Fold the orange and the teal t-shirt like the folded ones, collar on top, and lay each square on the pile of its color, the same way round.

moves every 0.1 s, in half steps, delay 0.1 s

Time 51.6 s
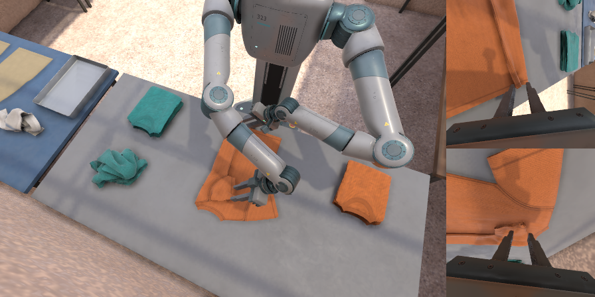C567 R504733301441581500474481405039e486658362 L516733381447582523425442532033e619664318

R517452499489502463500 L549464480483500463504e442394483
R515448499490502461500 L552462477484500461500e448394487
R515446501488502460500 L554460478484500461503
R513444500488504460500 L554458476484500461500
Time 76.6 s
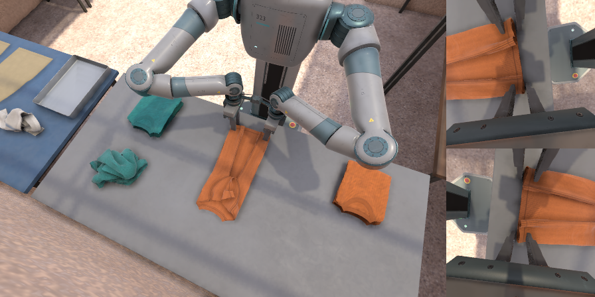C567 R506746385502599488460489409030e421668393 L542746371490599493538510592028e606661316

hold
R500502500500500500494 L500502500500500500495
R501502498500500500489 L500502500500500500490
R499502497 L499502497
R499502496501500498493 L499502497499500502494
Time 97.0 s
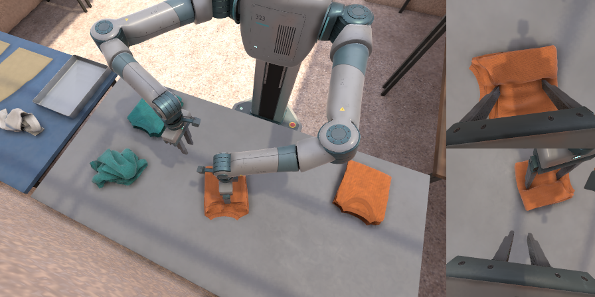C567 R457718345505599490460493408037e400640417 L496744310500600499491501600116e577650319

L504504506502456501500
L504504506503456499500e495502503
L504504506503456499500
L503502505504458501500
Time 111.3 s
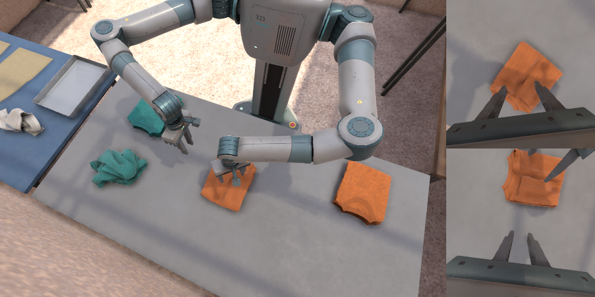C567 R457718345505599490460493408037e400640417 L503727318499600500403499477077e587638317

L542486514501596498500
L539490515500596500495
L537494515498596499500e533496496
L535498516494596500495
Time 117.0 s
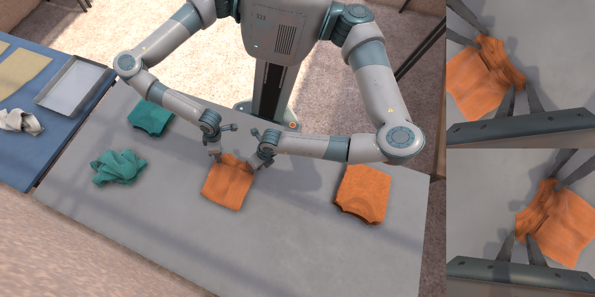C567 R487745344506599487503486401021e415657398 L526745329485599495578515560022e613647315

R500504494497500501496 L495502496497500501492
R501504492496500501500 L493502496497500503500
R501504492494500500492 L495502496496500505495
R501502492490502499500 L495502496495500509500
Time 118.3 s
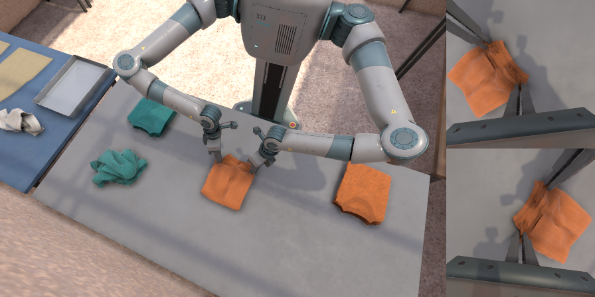C567 R487745341506596474502474403008e413659401 L524745328476596489576526560006e617649316

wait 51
R500498500503502499500 L498496499502498501500
R498492499504502495500 L499490497506498502500e500488500
R499488497506504494500e496488501 L497484497510496501500e504486501
R497482497507504492500 L497478495512494502495e506482500
R499478496507504492500 L497474495512494502500e508486501
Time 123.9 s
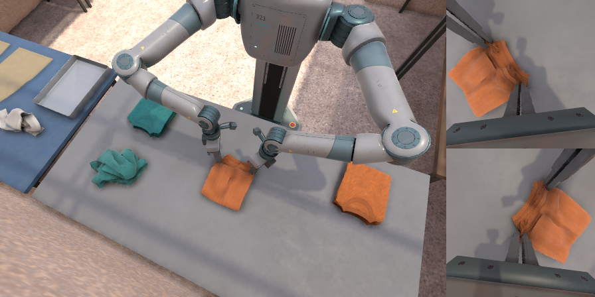C567 R487744341508597477500477403007e412658401 L524743327476597492575524562002e618648316

R499476496505504491500 L499472496512494502500
R499474496505506491500 L499470496512492502500
R497472495506508489500 L497468495514490503500
R497468495508510490500 L496466494514488503500
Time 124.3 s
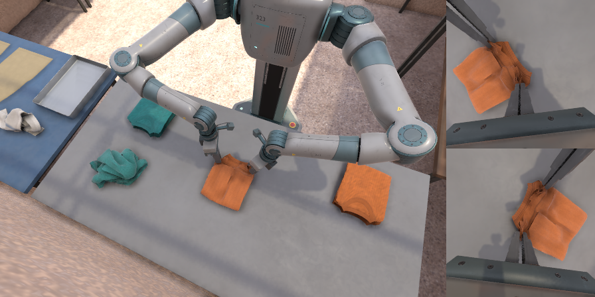C567 R487740340513597480496480402007e411656402 L523739326475597498572520567002e620645316

R498466493508510488500 L496464492516488503500
R496466492508510488500 L496460492516486503500
R496466492508510490500 L497460491514488503500
R497474495504508493500 L496470494510490501500
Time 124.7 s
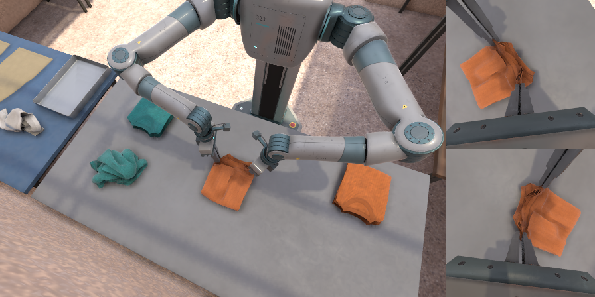C567 R486735338518597483489485402007e410654403 L523733325473596504567515573002e622643316

hold
hold
hold
hold
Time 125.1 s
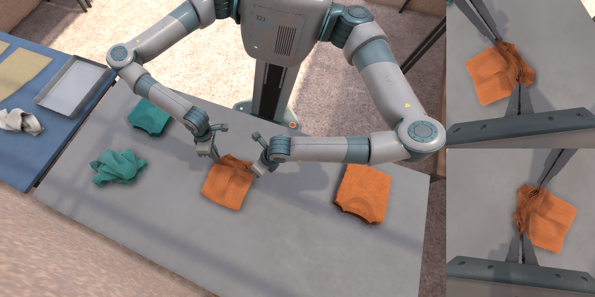C567 R486733338519597484487486402007e410653403 L522731324473596506565514575002e622643316

hold
hold
L502498501
R499498504
hold
hold
L499500502
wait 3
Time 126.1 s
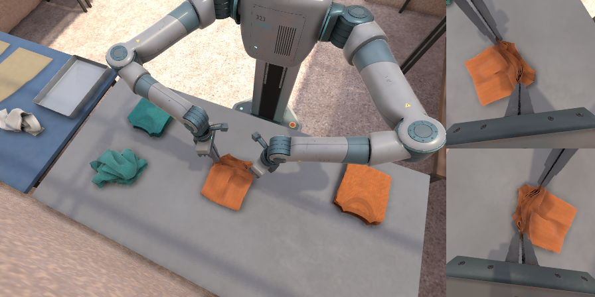C567 R486733338519597484487486402007e409653404 L522731324473596506565514575002e622643316

hold
R503510505496496505500 L504510508492506497500
R504520508494492511500 L506522515484512497500
R505528510491488514500 L508532522477518494500
R504530512489488515500 L509534522475518494500
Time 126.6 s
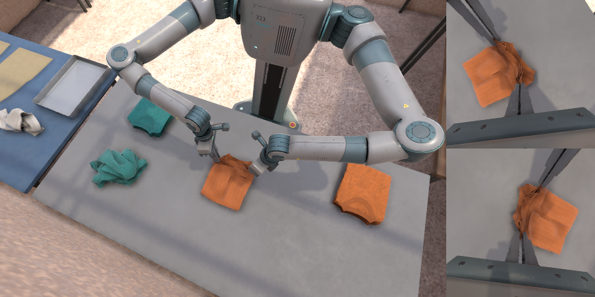C567 R486736339515597482491483402007e410654403 L523734325475597501569517571002e620643316

R503526511489490513500e509506491 L508530520478516495500e471502499
R503520509492492510500 L507526517484512497500e480506497
R502516507493492508500 L506522515488508498500
R504516508494494506500 L506522515490506499500
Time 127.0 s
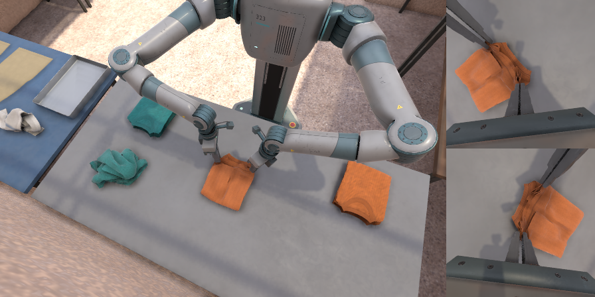C567 R486740340510597478497478402007e411655402 L524739328477597493574522563002e617644316

R504516508494494506500 L506520513491506501500
R504514508494494506500 L506518513491506501510
R503510505 L505512510493504502508
L504506508496502501510
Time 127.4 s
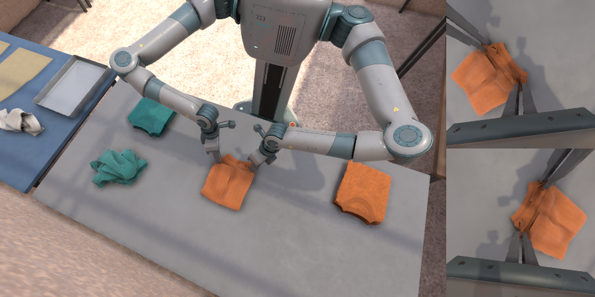C567 R487742341508597475501475403007e412657401 L525742330476596489576526560011e617646316

L504500506
L505498504500500500508
L505492504501502498500
L505488504502502494507
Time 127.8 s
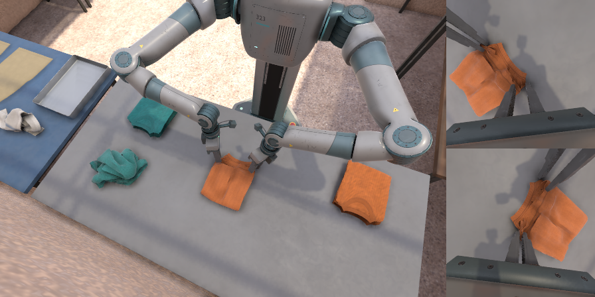C567 R487743341508596475502475403007e412657401 L525742330476596489576526559028e617646316

L504484506503504492500
L504482506503504492507
L504480506503506492500
L504482506503504492500
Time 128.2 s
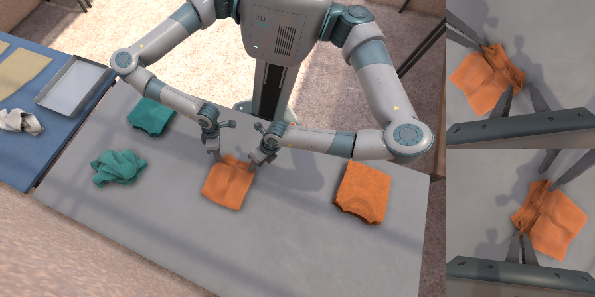C567 R487743341508596475502475403007e412657401 L526740331480597490578522558042e616643315

hold
L503492503501502496500
hold
hold
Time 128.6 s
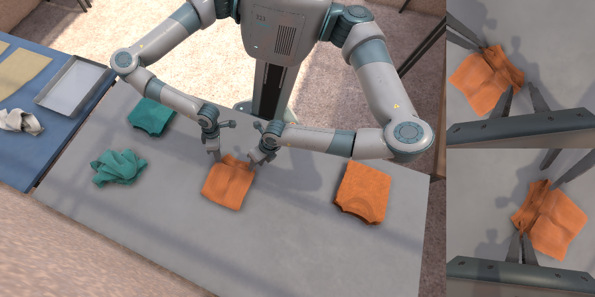C567 R487742341508596475502475403007e412657401 L526738331482598492580520557042e615642315

hold
L498510499
L496520499
L494526498
L495524496
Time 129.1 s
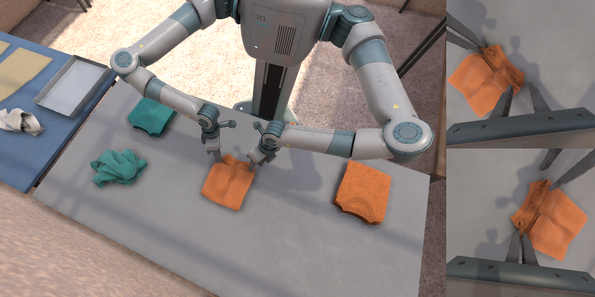C567 R487742341508596475502475403007e412657401 L526740331482598492580519557042e614643315

L498522499
L500518500
L501514503
L500510500
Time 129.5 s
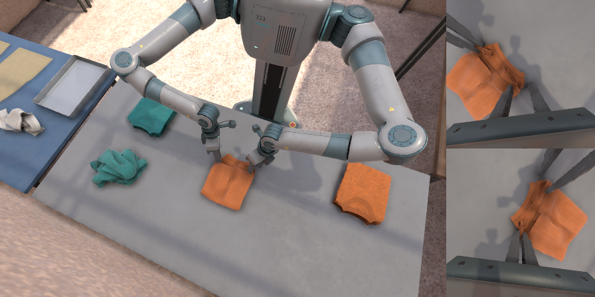C567 R487742341508596475502475403007e412657401 L525744330482598492580519557042e613646315

L499508502
L499506502
hold
hold
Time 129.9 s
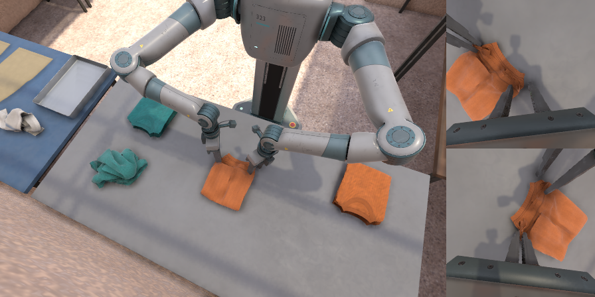C567 R487742341508596475502474403007e412657401 L525745330482598491580519557041e613646315

hold
L498504499499500502494
L496504499498500506488
L494502498496500507500
L494502498495500509492
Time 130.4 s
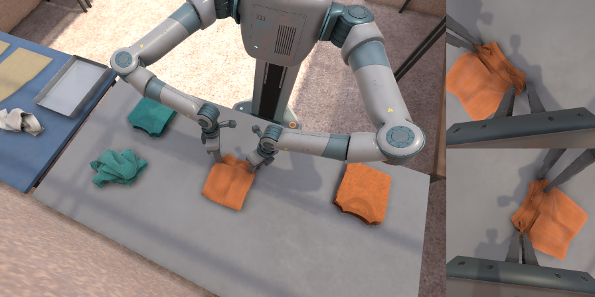C567 R487742341508596475502475403007e412657401 L525745330481598491580520557030e614647315

L493502496492500512500
L493502496491498514495e518512502
L493502496488498517500
L492502497487498519492
